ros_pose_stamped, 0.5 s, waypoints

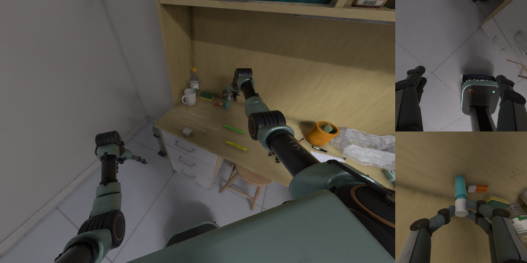R 782 -433 860, 50 -10 -86, 25 97 3, 15, tips 0 -17 144, 12 16 146, -12 14 146. L 544 237 702, 0 0 -100, 0 -100 0, 126, tips 0 75 145, 12 -74 147, -12 -74 147. Camera 128 -22 1373, 62 -18 -76, -28 -96 0
right_pose: {position: {x: 0.7825, y: -0.4334, z: 0.8605}, orientation: {x: 0.127, y: 0.955, z: -0.020, w: 0.267}}
right_gripper: {position: 0.0149}
right_thumb: {thumb_x: 0.0000, thumb_y: -0.0167, thumb_z: 0.1443}
right_index: {index_x: 0.0115, index_y: 0.0161, index_z: 0.1455}
right_middle: {middle_x: -0.0115, middle_y: 0.0144, middle_z: 0.1457}
left_pose: {position: {x: 0.5435, y: 0.2369, z: 0.7020}, orientation: {x: -1.000, y: 0.000, z: 0.001, w: 0.001}}
left_gripper: {position: 0.1261}
left_thumb: {thumb_x: 0.0000, thumb_y: 0.0752, thumb_z: 0.1454}
left_index: {index_x: 0.0115, index_y: -0.0741, index_z: 0.1465}
left_middle: {middle_x: -0.0115, middle_y: -0.0741, middle_z: 0.1465}

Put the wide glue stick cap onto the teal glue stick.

right_pose: {position: {x: 0.7811, y: -0.4328, z: 0.8519}, orientation: {x: 0.127, y: 0.956, z: -0.019, w: 0.262}}
right_gripper: {position: 0.0002}
right_thumb: {thumb_x: 0.0000, thumb_y: 0.0063, thumb_z: 0.1331}
right_index: {index_x: 0.0115, index_y: -0.0037, index_z: 0.1368}
right_middle: {middle_x: -0.0115, middle_y: -0.0028, middle_z: 0.1380}
left_pose: {position: {x: 0.5435, y: 0.2368, z: 0.7019}, orientation: {x: -1.000, y: 0.000, z: 0.002, w: 0.001}}
